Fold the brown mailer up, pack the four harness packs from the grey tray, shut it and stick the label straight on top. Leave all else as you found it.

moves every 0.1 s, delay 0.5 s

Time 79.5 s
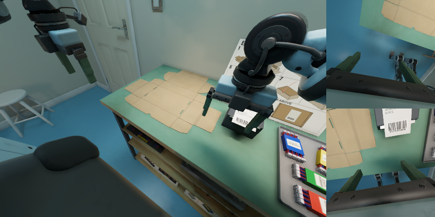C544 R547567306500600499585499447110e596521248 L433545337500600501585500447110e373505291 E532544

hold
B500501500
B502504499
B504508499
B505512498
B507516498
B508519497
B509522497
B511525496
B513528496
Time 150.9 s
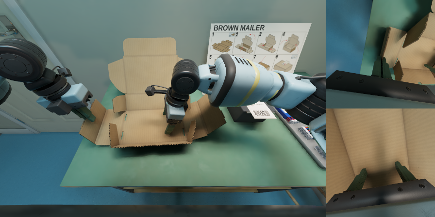C550 R503597314479598499494500600081e589545296 L438580309518598501598482505002e367537263 E500550

L527479502500500513500
L530483503500500512500
L533488503500500510500e541474525
L529493502500500508500e535474517
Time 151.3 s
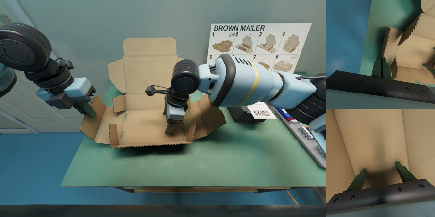C550 R503597314479598499494500600081e589544296 L441574309509600500599491505002e370534268 E500550

L507498501501500499500e504491500
L483503499501500489500e468510481
L470507499501500484500e455519471
L470509498501500485500e456520467
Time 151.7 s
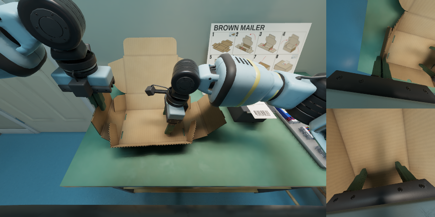C550 R503597314479598499494500600081e589544296 L455565310488599499599512506002e391521284 E500550

L471512498501500485500e460524465
L471514499501500487521e466524466
L477509499500499493500
L486502499499499498536
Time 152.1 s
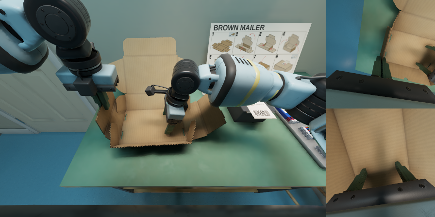C550 R503597314479598499494500600081e589544296 L453565310495600499600505505002e388520282 E500550

L491501500
L490497500500500501513
L488481500
L487467500
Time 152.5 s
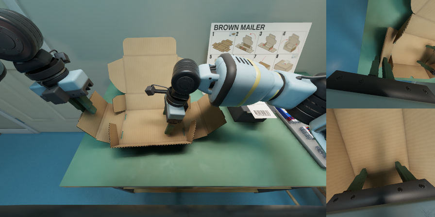C550 R503597314479598499494500600081e589545296 L441570309516599501598483505018e371530267 E500550

L491475500
hold
L500500501
hold
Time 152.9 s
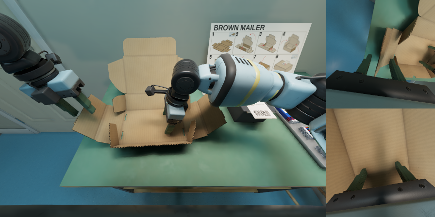C550 R503597314479598499494500600080e589544296 L436569309517599501598483506050e367532263 E500550

hold
hold
R500480499500501500507 L495502503501500495487
R500456499501501500514 L490503505502500490475
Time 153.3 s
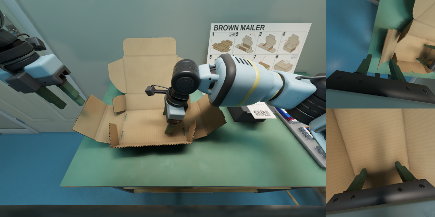C550 R503597314479598499494500600080e589545296 L433561309517599501598483506050e367529262 E500550

R500443500e499470500 L487503505503499488500
R504446500501500500509e502471498 L488504505503499488482
R521460503e515479493 L492506504503499488500
R538474507500501500506e531490487 L494508503503499488487
R550488509501501500500e540498482 L497511501503500489500
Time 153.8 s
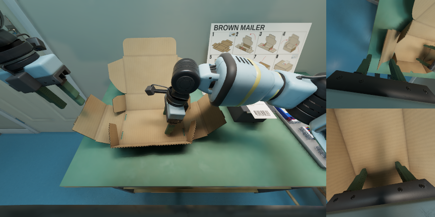C550 R503594314479598498494501600083e589543296 L432561309519598501598481506045e366530260 E500550

R549497508501501500500e540502480 L499512500502500490500
R531500505 L500508500501499493500
R510501502 L500503500
R500500501
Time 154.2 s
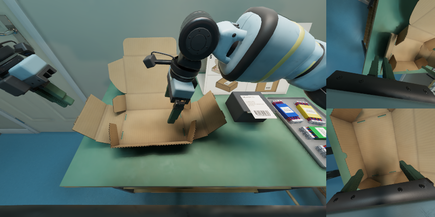C550 R510571315479598500495499600109e596531293 L427563311539592506592461505006e360535249 E500550

hold
R500501500 L501502500
R500508501 L507511501
R499516501 L513521502
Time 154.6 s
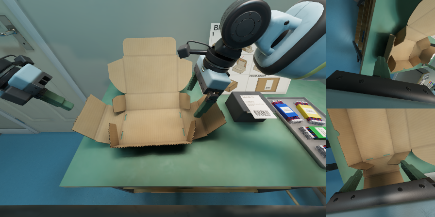C550 R525569318479598502496498600110e606532288 L427567312550586509586449505000e358537244 E500550

R499519501 L516525503500500501500
R499518501 L516523503501500502500
R497511500 L514509502503499507500
R495504499501500500483 L512495502506497512500e506489514
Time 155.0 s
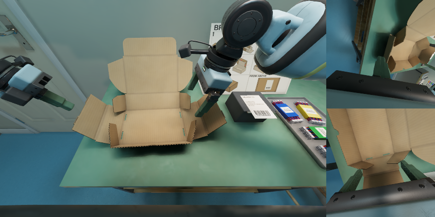C550 R526569318479598502496498600110e606532288 L427567312550586509586449505000e358538244 E500550

R494505498 L511489503507497515500e508488518
R493506497500499500467 L511490502507497515500e511489521
R493506497500499500500 L511492502507497515500e512489522
R493507498500499501476 L510492503508498515500
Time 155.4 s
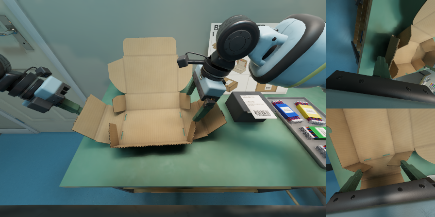C550 R525576319479598502496498600109e606535288 L433577313549587509587451505000e359540248 E500550

R493509497500499501500 L510493502508499515500
R493509497500499500476 L511492502509499514500
R495511497 L515492503511499513500
R497511497498500500477 L520492503513499510500
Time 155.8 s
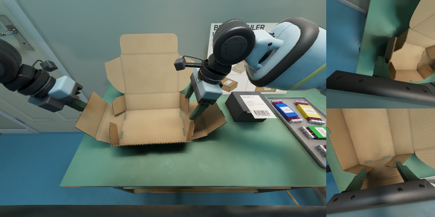C550 R523577318479598504496495600074e605536289 L439574314527594521596472505000e364534258 E500550

R499513497496500500500 L525493502512499506500
R500512498495500500500 L525494502509500502500
R500510499496500500500 L516497501505500500500e511493510
hold
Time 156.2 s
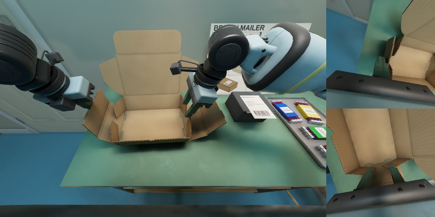C550 R520579317479598505495494600040e604537289 L443571314508594532599490505000e369531265 E500550

L501500500
hold
hold
hold
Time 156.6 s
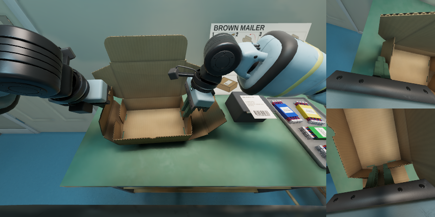C550 R520583316479598501495498600016e603539290 L453567315497587548600500506000e378527276 E500550

R501500499498502499500
R502497499497504499512
R502495500498505500500
R501494501499505500519
R501494501499504500500e501493499
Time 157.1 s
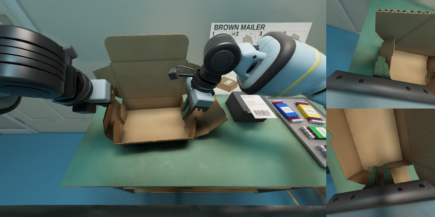C550 R520583316478598500495499600017e603539290 L454567315498587550600499506000e379525276 E500550

R502494501499502500515
R502494501499502500500
R502495501499502500516
R501495501499501500500
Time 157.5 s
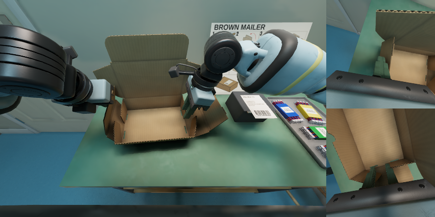C550 R520581315479598499500501600029e603538290 L454567315498587550600499506000e379525276 E500550

R502495501499500500515
R503495501499497500500
R505496502499494500512
R506498501499489500500
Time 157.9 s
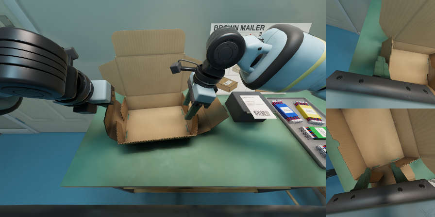C550 R521579316479598498505503600063e604536290 L454567315498587550600499506000e379525276 E500550

R507500500499487500500
R505500500500492500500
hold
hold
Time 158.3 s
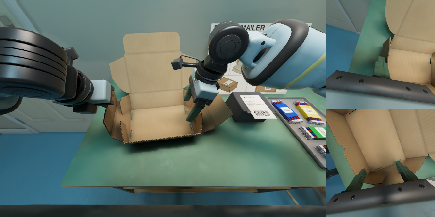C550 R522577316479598497504504600086e604536290 L454567315498587550600499506000e379525276 E500550

hold
hold
hold
hold
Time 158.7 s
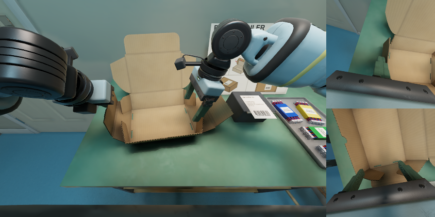C550 R524576317480598493489505599097e604537289 L454567315498587550600499506000e379525276 E500550

hold
hold
R500501500
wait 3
R506491506502500501512
R513485513504500501500
R517491517506500501500
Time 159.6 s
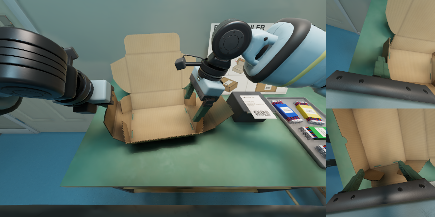C550 R524577317480598493489505599097e605537289 L454567315498587550600499506000e379525276 E500550

R517502519507500501500
R512511513
R504516505e505504497
R499512500501499500500e500502500
R496505498501499500492
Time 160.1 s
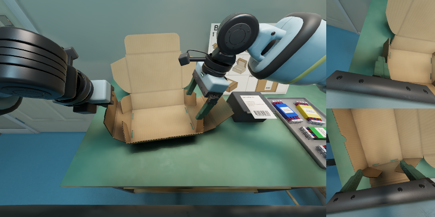C550 R528573320479598497489501599109e607535287 L454567315498587550600499506000e379525276 E500550

R495505497501499500500
R494506497501500500482
R494507496501500500500
R494507496500499500488
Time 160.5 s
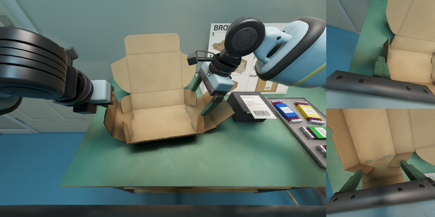C550 R532577325478598502489496599109e610537286 L454567315498587550600499506000e379525276 E500550

R494509496
R494508496500499500487
R494511496499499500500 L503502500498497500500
R495510496498499500487 L506504500497493500500
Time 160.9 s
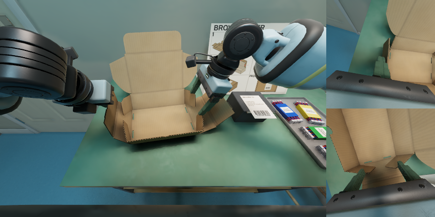C550 R530577324478597504488493599089e609537286 L454567315498587550600499506000e379525276 E500550

R497512496496499499500 L509503500498494500500
R499512497495500499487 L509501500500496500500
R499514497492500499500 L509500501502498500500
R500513497491500499488 L511500502502499501500
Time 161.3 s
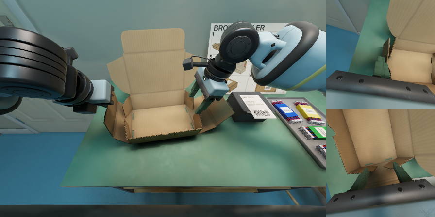C550 R528579323478597505486492599062e608538287 L454567315498587549600499506000e380525277 E500550

R500512498493500499500 L511500503
L510499503501500500500
L506500502
hold
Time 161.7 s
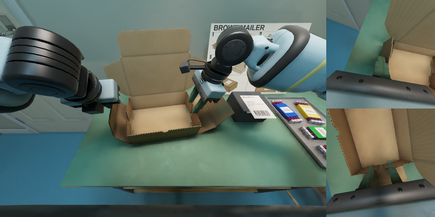C550 R528581322479598500486497599033e607539288 L458568315494588548599499514000e385524281 E500550

hold
L506501502500500500524
L511501503500500500540
L513502504500500500540
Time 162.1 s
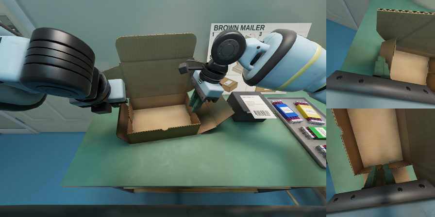C550 R527582321479598493485504599021e606540289 L462567316493587549599500515000e389523284 E500550

L512503504500500500540
L510508503500500500536
L509514502500500499517
L510520502
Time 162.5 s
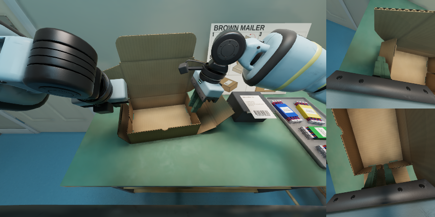C550 R528582321479598493486504599021e606540289 L463567316493587550599500515006e390523285 E500550

L510525502500500500489e510511508
L509529501e510512507
L504530500500501501477e506514505
L498526500504501501500e501513502
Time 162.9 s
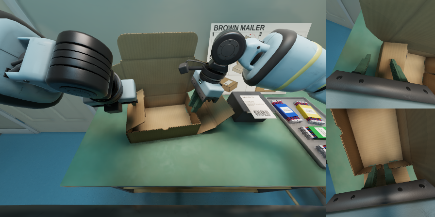C550 R528582321479598493486504599021e606540289 L468570317492587549599500515069e396525288 E500550

L492521499507500501470
L493514499505500500500
L494509499501500500490
L496506500500501500491
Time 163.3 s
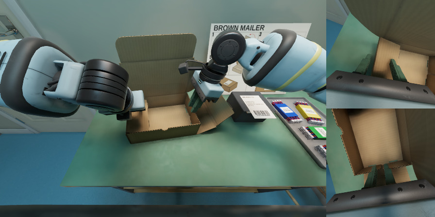C550 R527582321479598493486504599021e606540289 L472580318493586550599499515047e399530291 E500550

L497505500499500500491
hold
L498504500498500501493
L498504500499500501493
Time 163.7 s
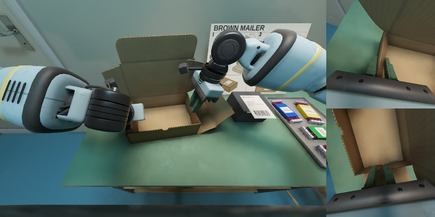C550 R527582321479598493486504599021e606540289 L470586318492582557599500515019e398533291 E500550

L499504500499500501493
hold
hold
hold
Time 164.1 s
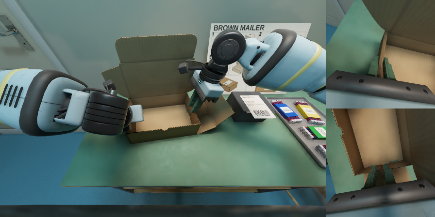C550 R527582321479598493486504599021e606540289 L469586317492581558599499515014e397533291 E500550

L499509500
L500515500
L500521500
L500521500
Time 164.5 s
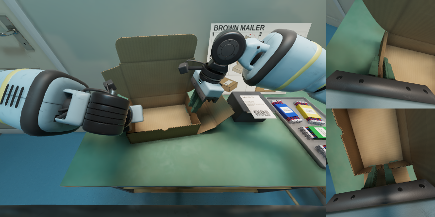C550 R527582321479598493486504599021e606540289 L469587317492581558599499515013e397533291 E500550

L500513500
L501504501498501499500
L501503501
L501502501499501499495
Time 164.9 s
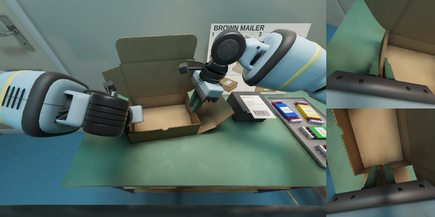C550 R527582321479598493486504599021e606540289 L469588318491581558599500515012e398535292 E500550

hold
hold
hold
hold
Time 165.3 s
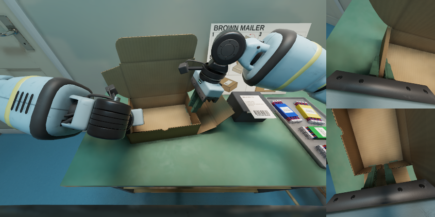C550 R527582321479598493486504599022e606540289 L469590317491582557599500515010e397536291 E500550

L501506501500500500505
L501509501e501502501
L501513501e500505501
L501516501499501500505e502506501
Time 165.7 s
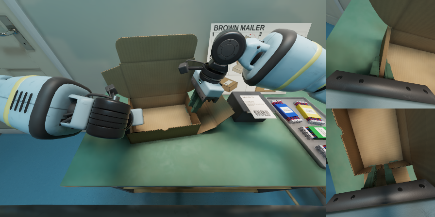C550 R527582321479598493486505599022e606540289 L469590317491582557599500515009e397536291 E500550

hold
hold
hold
hold
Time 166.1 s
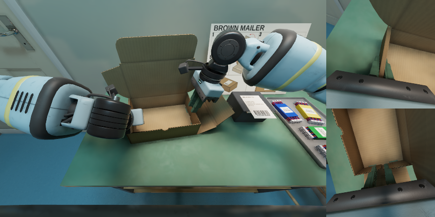C550 R528582321479598493486504599022e606540289 L469591317491582557599500515010e397536291 E500550

R500491500502512502497
R500474500505525505494e515486490
R501466503507530507500e517483488 L501512502
R503471507507529507495e514485489 L501511502
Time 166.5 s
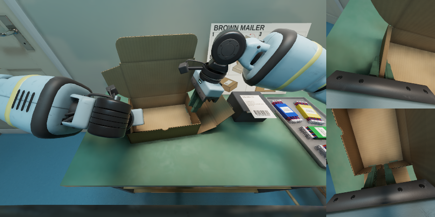C550 R528582321479598493486504599022e606540289 L469591317491583556599500515009e397535291 E500550

R505481514507529507500
R506487518507529507500 L501510502
R506490519506529507500 L500510502502500500500
R507490520507529507489 L500509502
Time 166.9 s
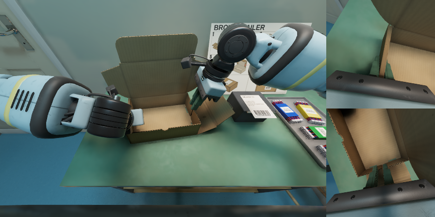C550 R527577321475597501504500600016e609537287 L469591317491583555599500515009e397535291 E500550

R506491520507529507500
R506492520506528507500 L500508502
R503493523505521505500e496495503
R501495526503513503500e491494506 L500507502
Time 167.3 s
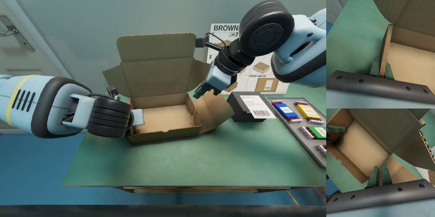C550 R530566327471592527552492585011e615533282 L469592317492583555599500515009e397535291 E500550

R500496526502507501500
R503498520
R513499501500500500500 L500506502
R524501482499500501500
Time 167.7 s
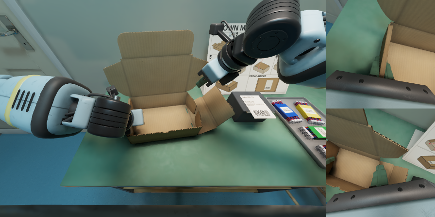C550 R532562335478586547583492555000e614531283 L469592317492583555599500515009e397535291 E500550

R527503479494502504500 L500505502
R524505485488503507500
R521506490485504508500 L500504502
R521506491485504508500
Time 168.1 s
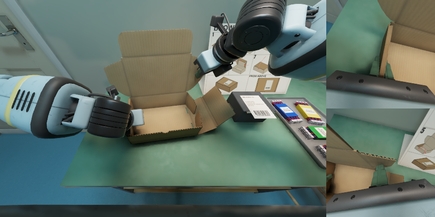C550 R533560344481584551588492547000e613531283 L469592317492583555599500515009e397535291 E500550

R521505491485504509500
R521505491485505509500 L500503502
R520506492485505509500e511502487
R520506492485504509500e510502488 L500502502
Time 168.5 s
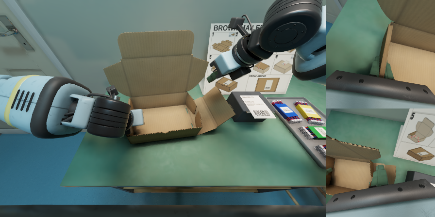C550 R544562336476588541590504544000e622533275 L469592317492583555599500514009e397535291 E500550

R520507492485504509500
R518509492484504508500 L499501502
R512513495485505508500
R506517498486505508500
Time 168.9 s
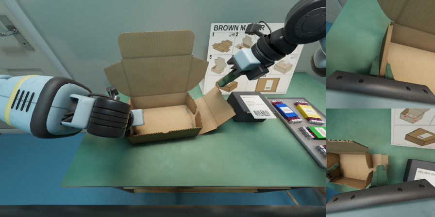C550 R552564332468591525591522536000e626536271 L469592317492583555599500514009e397535291 E500550

R502512500491503505500
hold
R500501500
hold
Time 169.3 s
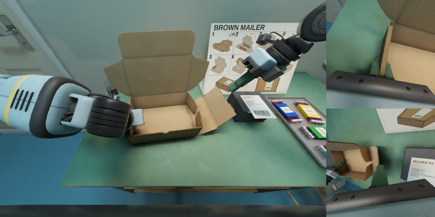C550 R561566329456590507588541523000e630538266 L469591317492583555599500514009e397535291 E500550

hold
hold
R494512500499499500500
R489524499
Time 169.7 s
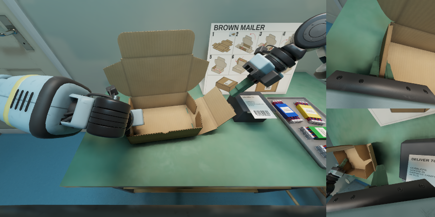C550 R562571328450586497586550512000e630541266 L469591317492583555599500514009e397535291 E500550

R486529498499500500500
R486525498499500499500
R484508499504502495500
R483490499511504490500
R484483499513505487500
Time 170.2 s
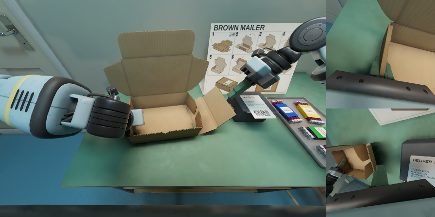C550 R560576328450586496586550513000e630543267 L469591317492583555599500514009e397535291 E500550

R486486500512504487500e493482509
R488489500512503486500
R489490500512503486500
R487491500513503487500
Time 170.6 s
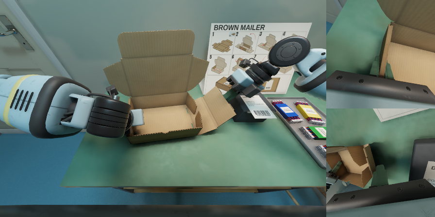C550 R553580327457590503590542513000e628543269 L469591317492583555599500514009e397535291 E500550

R485492500513502488500
R482492499514501490500
R478492498514501492510
R477495497511501496509
